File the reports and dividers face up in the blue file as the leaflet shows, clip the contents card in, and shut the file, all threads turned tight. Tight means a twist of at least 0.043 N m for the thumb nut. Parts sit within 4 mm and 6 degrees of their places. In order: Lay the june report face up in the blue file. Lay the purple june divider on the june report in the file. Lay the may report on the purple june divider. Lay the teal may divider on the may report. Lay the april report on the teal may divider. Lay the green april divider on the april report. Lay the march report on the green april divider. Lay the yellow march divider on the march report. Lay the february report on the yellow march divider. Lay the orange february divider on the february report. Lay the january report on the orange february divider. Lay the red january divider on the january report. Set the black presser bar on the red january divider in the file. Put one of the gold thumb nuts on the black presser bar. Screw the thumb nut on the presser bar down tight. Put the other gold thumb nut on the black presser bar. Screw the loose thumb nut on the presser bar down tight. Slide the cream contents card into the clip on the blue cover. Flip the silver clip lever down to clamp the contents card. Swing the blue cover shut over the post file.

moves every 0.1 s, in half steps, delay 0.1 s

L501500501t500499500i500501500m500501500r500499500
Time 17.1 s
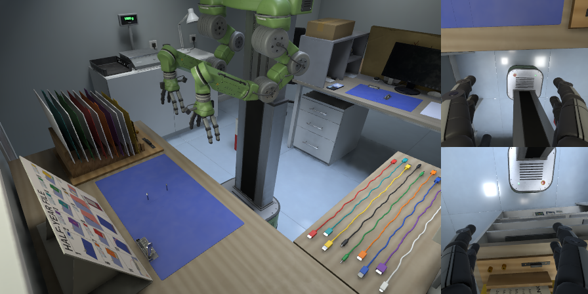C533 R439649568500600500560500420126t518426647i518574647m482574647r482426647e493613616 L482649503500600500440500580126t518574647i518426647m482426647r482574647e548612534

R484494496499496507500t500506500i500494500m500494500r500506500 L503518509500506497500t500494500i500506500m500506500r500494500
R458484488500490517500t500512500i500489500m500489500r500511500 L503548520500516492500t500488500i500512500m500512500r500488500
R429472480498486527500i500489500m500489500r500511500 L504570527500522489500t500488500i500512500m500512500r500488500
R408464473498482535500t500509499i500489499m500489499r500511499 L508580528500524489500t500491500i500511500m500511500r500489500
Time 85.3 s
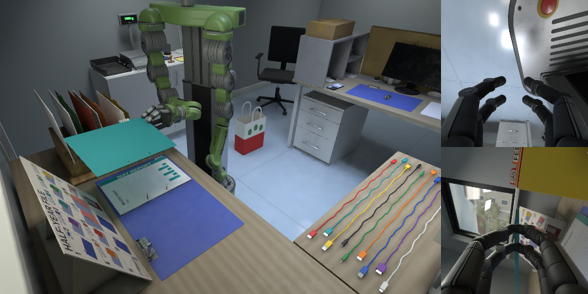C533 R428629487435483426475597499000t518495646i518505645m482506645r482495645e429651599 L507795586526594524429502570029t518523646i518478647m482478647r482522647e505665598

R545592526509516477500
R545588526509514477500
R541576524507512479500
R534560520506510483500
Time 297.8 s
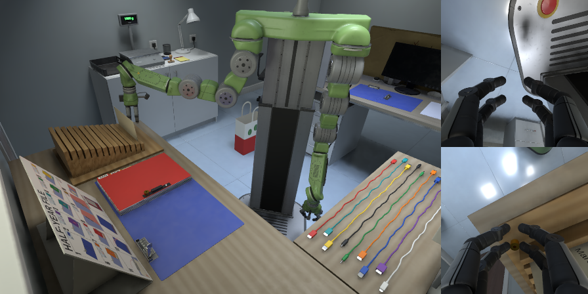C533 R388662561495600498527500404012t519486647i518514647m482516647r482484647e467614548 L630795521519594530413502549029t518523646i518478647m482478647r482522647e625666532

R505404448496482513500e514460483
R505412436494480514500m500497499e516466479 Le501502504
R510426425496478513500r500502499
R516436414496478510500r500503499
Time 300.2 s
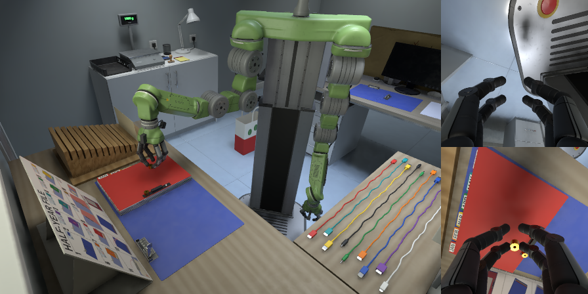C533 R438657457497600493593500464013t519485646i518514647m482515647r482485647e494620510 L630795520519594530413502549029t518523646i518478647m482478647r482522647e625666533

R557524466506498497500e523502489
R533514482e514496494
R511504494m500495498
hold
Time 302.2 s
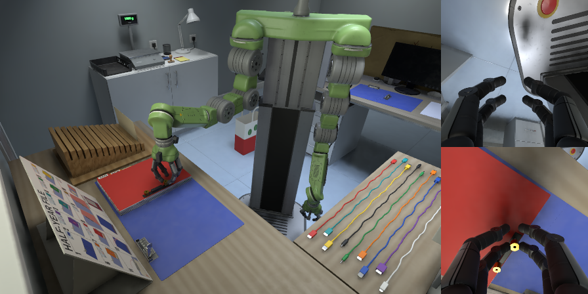C533 R450668449499600497595500468013t519485646i518514647m482515647r482485647e499625508 L630795521519594530413502549029t518523646i518478647m482478647r482522647e625666532

R501504501
R501502501
hold
hold
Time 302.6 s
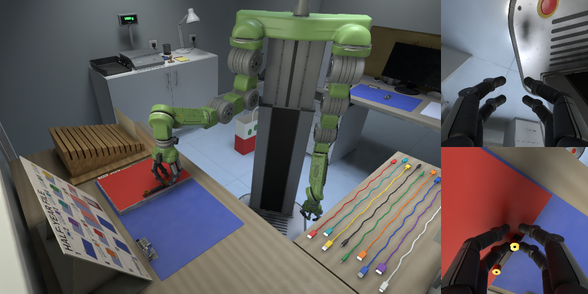C533 R450669450499600497595500468013t519485646i518514647m482514647r482485647e499626508 L630795521519594530413502549029t518523646i518478647m482478647r482522647e625666532

hold
hold
R501502501
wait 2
R507502496500544500500
R513502493500588500500r500506497
R514500489500608500500
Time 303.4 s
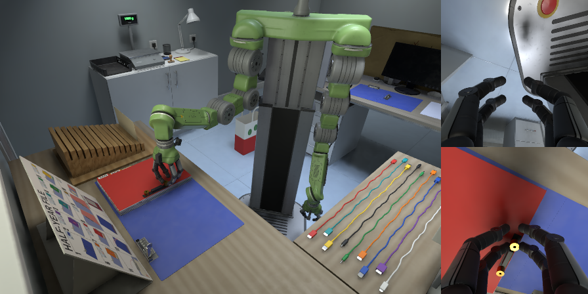C533 R451669449498600497586500448013t519485646i518514647m482514646r482486647e499627508 L630795521519594530413502549029t518523646i518478647m482478647r482522647e625666532

R511500486500610500500
R509500486500608500500r500506498
R506500486499600499500t500497500i500503500m500498498r500503498e496504484
R503500492499564499500t500495500i500505500m500501498r500500499
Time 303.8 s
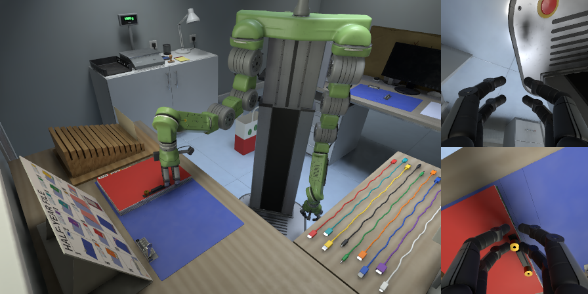C533 R453669446496600499523500403013t519485646i518514647m482514646r482485646e500631505 L630795521519594530413502549029t518523646i518478647m482478647r482522647e625666532

R501500499500524500500m500502499r500500499
Rm500503499r500499499
R501496501m500503500r500499500
R501484501500500503500m500503501r500498500
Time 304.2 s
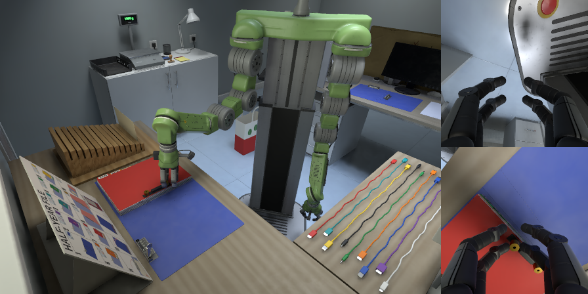C533 R453669445496600500504500400022t519481646i518519647m482516645r482484645e499631504 L630795520519594530413502549029t518523646i518478647m482478647r482522647e625665532

R501470504500492506500m500503502r500498501e507482504
R497468508500452503500r500497501e506468511 Le500502503
R491474511500410500500e500464514
R486486511501390496500e493466510 Le500500500
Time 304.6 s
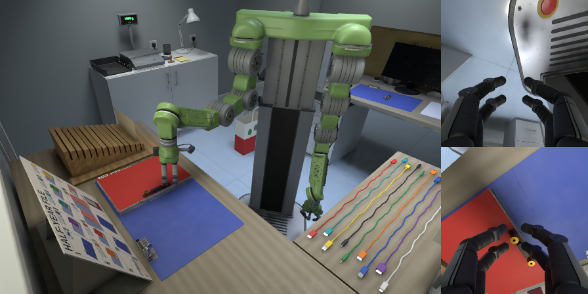C533 R452664446495600498527500404023t519481646i518519647m482520647r482481646e500627505 L630795520519594530413502549029t518523646i518478647m482478647r482522647e625665531

R484494507503386497500
R486498500503384497500
R490498496504384499500
R494496491504384499500
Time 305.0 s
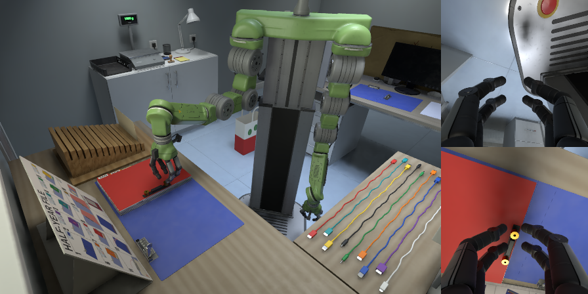C533 R449663447499600497590500457023t519481646i518519647m482520647r482481646e498620506 L630795520519594530413502549029t518523646i518478647m482478647r482522647e625665531

R497498491503386500500
R500496494501386501500e496492493
R503498500501386501500e500504497
R503498503500384500500e500506500
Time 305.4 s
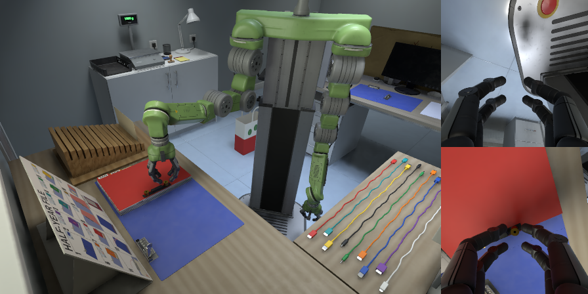C533 R448663445501600500592500539023t519481646i518519647m482520647r482481646e496615503 L630795520519594530413502549029t518523646i518478647m482478647r482522647e625665532

R500498503499384501500
R501498501499386501500e500500500
R501498501500386500500e500504500
R501498501500386500500e500502500
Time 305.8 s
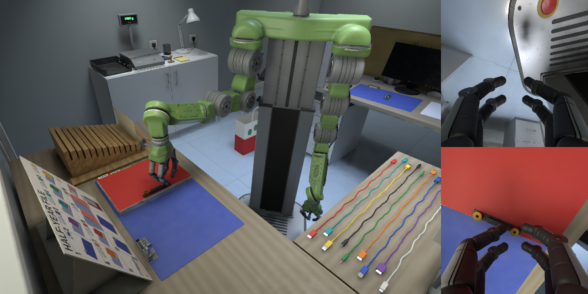C533 R448663445500600500532500595023t519481646i518519647m482520647r482481646e496616504 L630795521519594530413502549029t518523646i518478647m482478647r482522647e625666532

R501498501499384501500e500500500
R501498501499384501500e501502501
R501498501500386500500
R501498504500386500500e500496500
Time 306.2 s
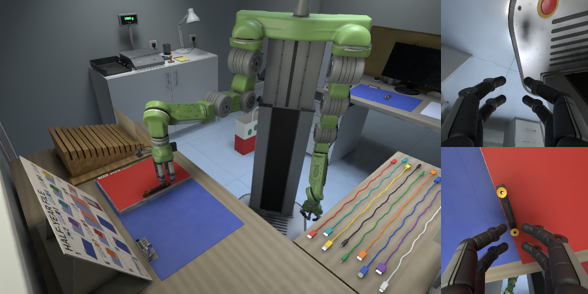C533 R448663445500600500449500586023t519481646i518519647m482520647r482481646e496616503 L630795520519594530413502549029t518523646i518478647m482478647r482522647e625666532

R503498503500392500500
R501498501499432501500
R501498501499474501500
R501498501500496500500
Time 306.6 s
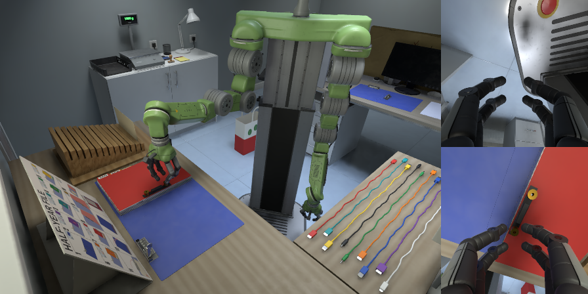C533 R448663445500600500409500541023t519481646i518519647m482520647r482481646e497614504 L630795520519594530413502549029t518523646i518478647m482478647r482522647e625666533

R501498501
hold
Rr500500501
Rt500510501i500499502m500498502r500503502
Rt500526500i500496506m500497506r500505506
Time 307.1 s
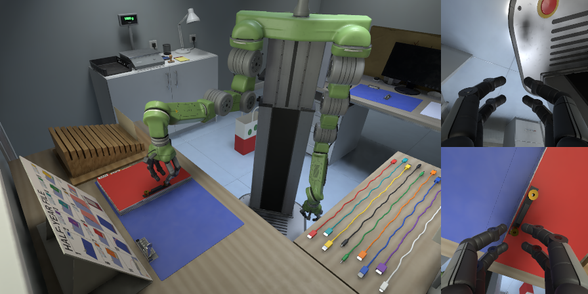C533 R448663445500600500409500541023t519481646i518519647m482520647r482480647e497614504 L630795520519594530413502549029t518523646i518478647m482478647r482522647e625666533

Rt500545493i500492508m500492507r500507507
Rt500548485i500494507m500490506r500508506
Rt500536485i500493503r500508503
Rt500525485i500490500
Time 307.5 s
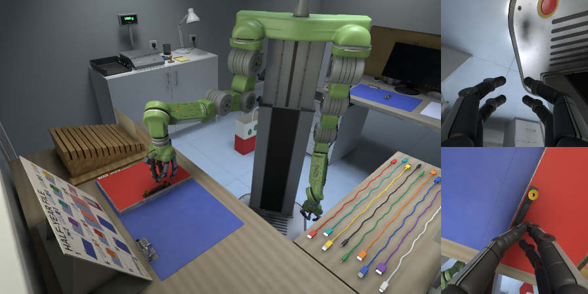C533 R448663445500600500409500541000t519518646i518527657m482514655r482486655e497614504 L630795520519594530413502549029t518523646i518478647m482478647r482522647e625666533

Rt500513491i500485499
Rt498507495i500480496m500496496r500504496
Rt492498498i500472484m500495484r500507485
Rt485486500i500477466m500495467r500502467
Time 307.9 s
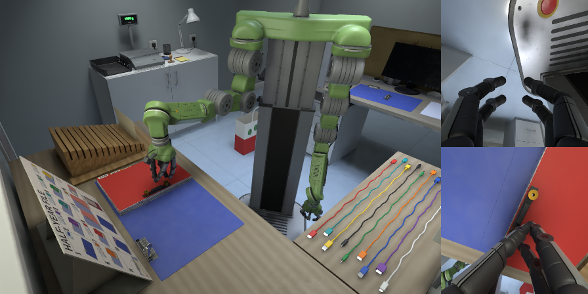C533 R448663445500600500409500541000t518520646i518528657m482507653r482493653e497614504 L630795520519594530413502549029t518523646i518478647m482478647r482522647e625666533

Rt486483500i500483457m500503459r500499459
Rt490484501i500490460m500505466r500496466
Rt497494500i500501477m500504484r500495481
Rt497495500i500505492m500502496r500497496
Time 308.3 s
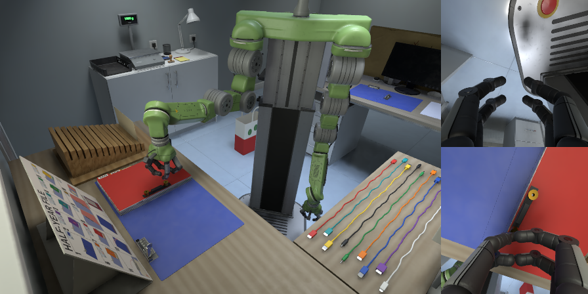C533 R448663445500600500409500541000t503502646i518509614m482509612r482492612e497614504 L630795520519594530413502549029t518523646i518478647m482478647r482522647e625666533

Ri500502497m500502497r500497498
R501500501
R501510501t499499501i500500499m500501497
R503520503r500500499
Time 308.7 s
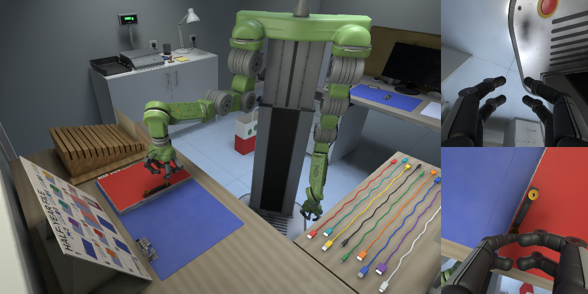C533 R448663445500600500409500541000t501499646i518512609m482511609r482489609e497614504 L630795520519594530413502549029t518523646i518478647m482478647r482522647e625666533

R503524503i500499499
R501522501500508500500t500501500
R501516501500550500500t500500501
R500514503500594500500
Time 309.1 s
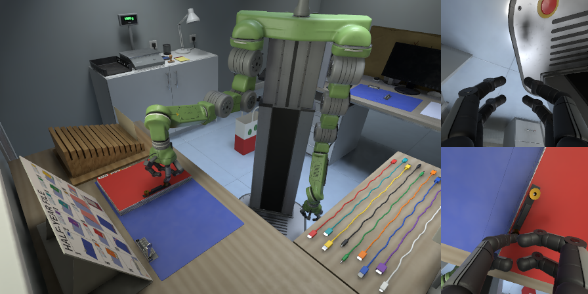C533 R449666445500600499412500547000t500501645i518512608m482511608r482489608e497617504 L630795521519594530413502549029t518523646i518478647m482478647r482522647e625666533

R499514504501616499500
R499514504501622499500t500497502
R500514506501622499500t500496503
R503514506501622499500t500494503
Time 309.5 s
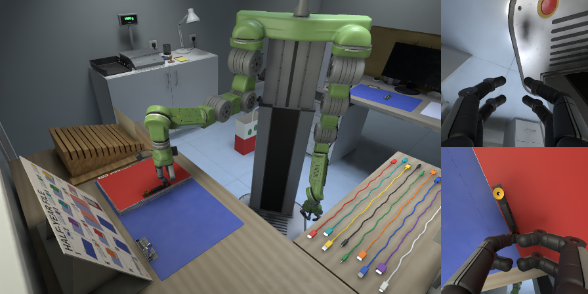C533 R448667445499600499475500597000t500504645i518511608m482511608r482489608e496621503 L630795520519594530413502549029t518523646i518478647m482478647r482522647e625666533

R503514506500622497500t501494504
R504514504500622497500t501493503
R504514504501622499500t501493504
R503514503501622499500e501514499
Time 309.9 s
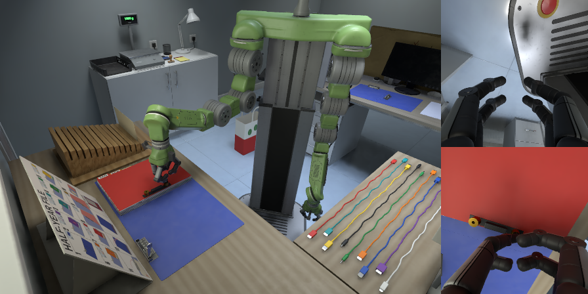C533 R448666445499600499560501580000t500502646i518511608m482511608r482489608e495626502 L630795521519594530413502549029t518523646i518478647m482478647r482522647e625666533

R504514501501622499500t500493504e501504501
R504516501500622497500t500492504e501504501
R504516501500622497500t500491504e501508501
R503516500501622499500e500506500
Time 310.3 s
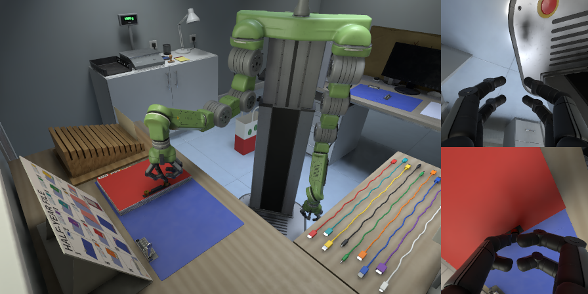C533 R448666445499600499600501504000t500502646i518511608m482511608r482489608e495627502 L630795521519594530413502549029t518523646i518478647m482478647r482522647e625666532

R503516500501620499500e500506500
R500516500500620497500t500491504e500506500
R500516500500622497500t500491504e500508500
R500516500501622499500e500508500
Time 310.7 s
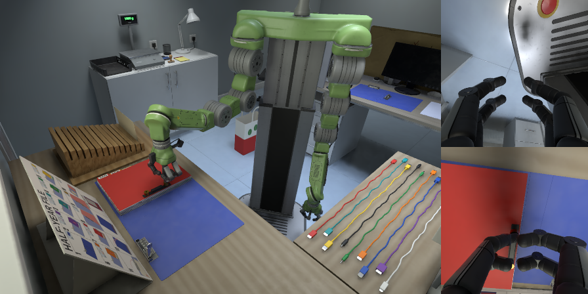C533 R449666445499600499566500425000t500501646i518511608m482511608r482489608e495627502 L630795521519594530413502549029t518523646i518478647m482478647r482522647e625666532

R499516501501622499500t501490504e500508500
R499516501500622497500e500508500
R500516503500622497500e499508501
R500516503500622497500e501506501
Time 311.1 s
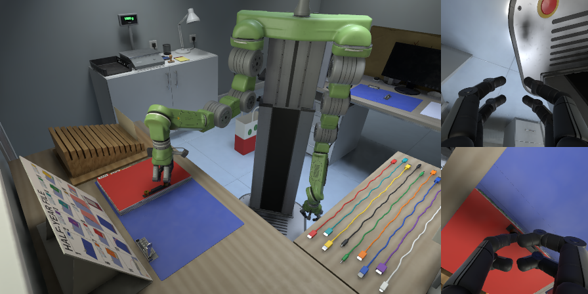C533 R449666445499600499484499401000t500500647i518511608m482511608r482489608e495627502 L630795521519594530413502549029t518523646i518478647m482478647r482522647e625666532

R501516504500622497500e501506501
R501516504501614499500e500508500
R501516504501572499500
R501516504501528499500
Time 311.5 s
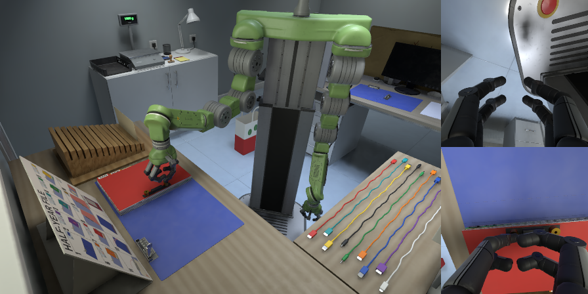C533 R448666445499600499416499445000t500500646i518511608m482511608r482489608e495627502 L630795521519594530413502549029t518523646i518478647m482478647r482522647e625666532

hold
hold
R503504503
R503496503501492499500t501490505
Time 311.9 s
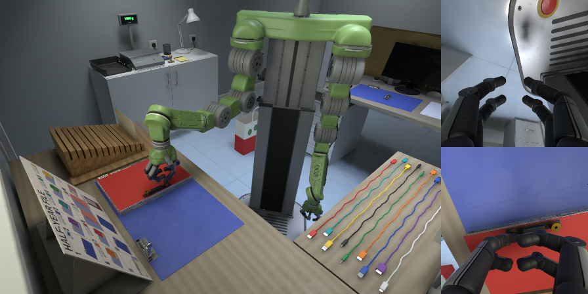C533 R448666445499600499414499450000t500501646i518511608m482511608r482489608e495628502 L630795521519594530413502549029t518523646i518478647m482478647r482522647e625666532

R503494503501450499500
R503496503501404499500
R504498504501382499500
R504498504500378500500t499493502
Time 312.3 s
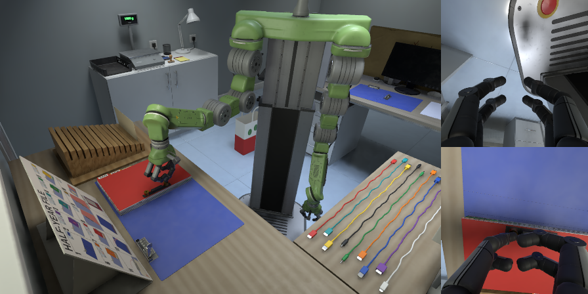C533 R448665445499600500445500416000t501497649i518511608m482511608r482489608e495625502 L630795520519594530413502549029t518523646i518478647m482478647r482522647e625666533

R504500504500378500500
R503502503501378499500t499494501e506474506
R501502504501378499500t499496501
R500502503500378500500
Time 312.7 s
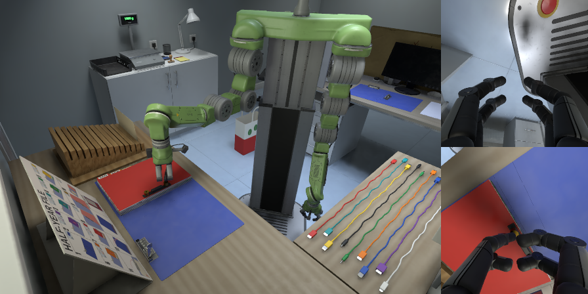C533 R449665445500600500531500405001t500494649i518511608m482511608r482489608e496620503 L630795520519594530413502549029t518523646i518478647m482478647r482522647e625665532

R500502503500378500500t499500500
R501502501501378501500t499500499e501496501
R500502500501378501500t499501499e500504500
R500502500500378500500
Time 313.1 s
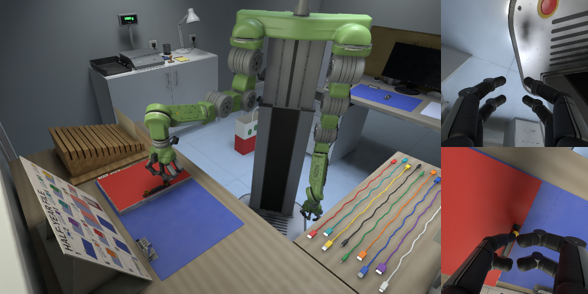C533 R449665445500600500594500465000t500495648i518511608m482511608r482489608e497617504 L630795520519594530413502549029t518523646i518478647m482478647r482522647e625665532

R500500500500378500500e500500500
R501500501500378500500e500506500
R501500501500378500500t500501500
R501500501500378500500e500498500
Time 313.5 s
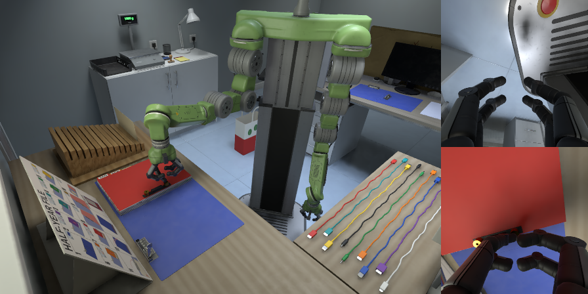C533 R448665445500600500586500552000t499497648i518511608m482511608r482489608e497617504 L630795521519594530413502549029t518523646i518478647m482478647r482522647e625666532

R501500501500380500500e500506500
R501498501500380500500t501501499e500508500
R501498501500378500500t501502499e500504500 Le499496493
R501498501500378500500e501502501
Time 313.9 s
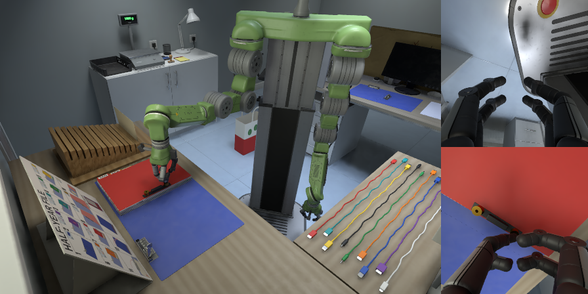C533 R448666445500600500514500599000t500499647i518511608m482511608r482489608e497617504 L630795520519594530413502549029t518523646i518478647m482478647r482522647e625666533

R501500501499378501500t500501500e501502501
R503504503500386500500
R503510503500428500500
R501516501500482500500
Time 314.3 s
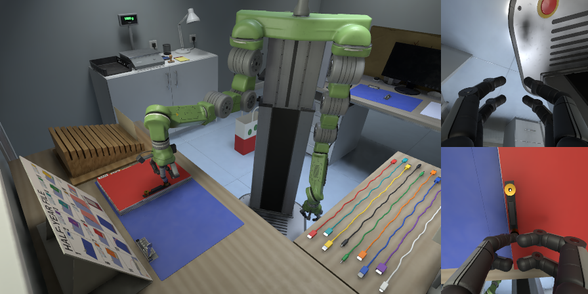C533 R448666445500600500435500576000t500501647i518511608m482511608r482489608e497617504 L630795520519594530413502549029t518523646i518478647m482478647r482522647e625666532

R503516503500546500500
R501516504500596500500
R499516504500620497500t500497502
R500514506500624497500t500495503
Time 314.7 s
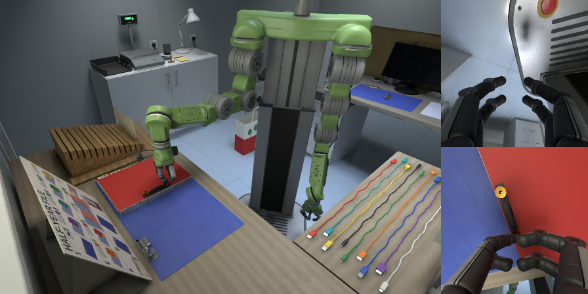C533 R448667445499600499471500596000t500503645i518511608m482511608r482489608e497619504 L630795520519594530413502549029t518523646i518478647m482478647r482522647e625665532

R503514506501624499500
R503514506501624499500t500494503
R504514504500626497500t500494503
R504516504500626497500t500493503
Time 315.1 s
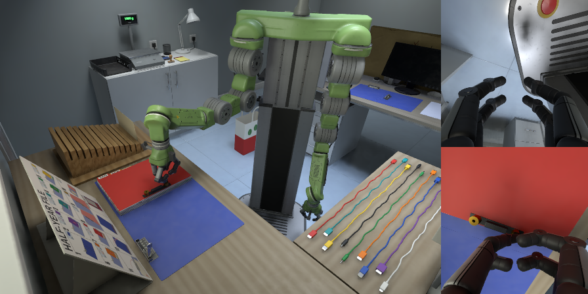C533 R448667445499600499556501583000t500503645i518511608m482511608r482489608e496624503 L630795521519594530413502549029t518523646i518478647m482478647r482522647e625666532

R504516501501624499500
R504516501501624499500t501493504e500516497
R504514501500624497500t501492504e501508501
R503514500500624497500e501506501
